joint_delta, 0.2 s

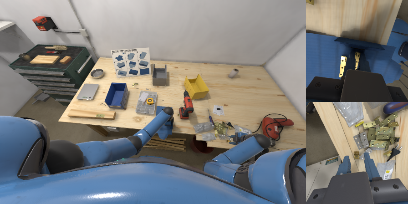R joints 59 7 94 12 -93 -141, 346 -561 891, 25 -1 -97, 96 -10 25, 35. L joints -37 18 69 5 -83 -54, 450 -88 826, 0 -10 -99, -100 1 0, 12. Torso joints 771. Base. Camera 101 7 1684, 55 6 -83, 10 -99 0

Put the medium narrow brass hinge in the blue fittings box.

R525525458509526470500 L500500501500499500496 B500500500
